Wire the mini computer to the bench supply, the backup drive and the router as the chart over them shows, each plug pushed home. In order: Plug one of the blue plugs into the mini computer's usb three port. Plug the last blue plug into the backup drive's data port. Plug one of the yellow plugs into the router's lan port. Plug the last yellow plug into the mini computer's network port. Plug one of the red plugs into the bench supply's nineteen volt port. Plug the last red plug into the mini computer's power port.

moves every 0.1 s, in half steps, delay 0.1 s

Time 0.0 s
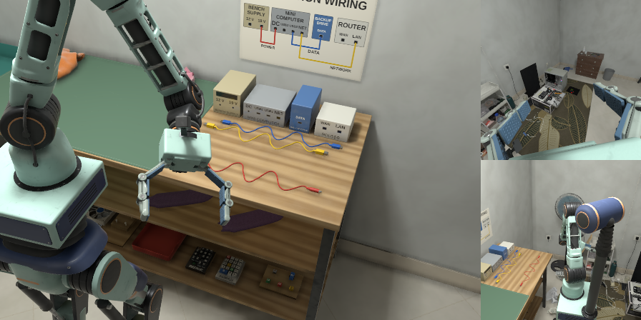C538 R483652400508537407405474482138e431551462

hold
B500499500
B500496499
B500492498
B501487498
B501483497
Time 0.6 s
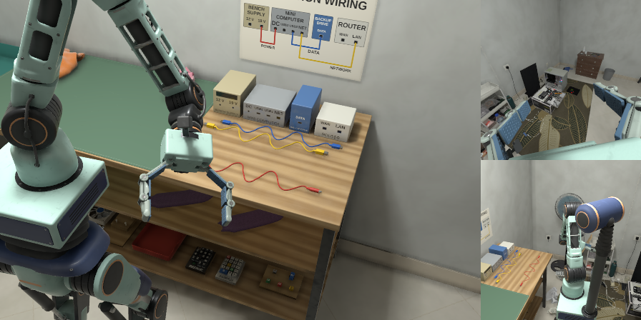C538 R484652399508537407405474482138e433551462

B501480496
B501477495
B501474495
B501470495
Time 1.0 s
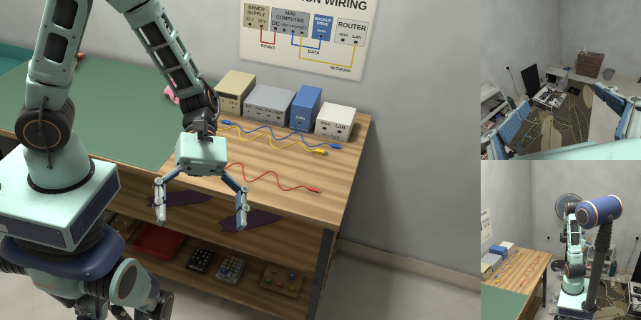C538 R492652397507537407405474483138e441551459

B501468494
B501466493
B501464493
B501463493
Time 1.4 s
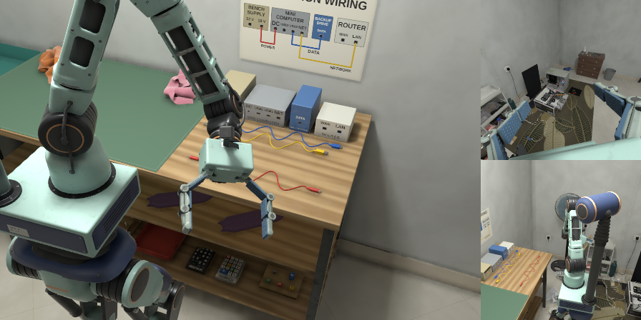C538 R505652392505537407405474485138e454551455

B501462493
B502461493
B502461493
B501462493
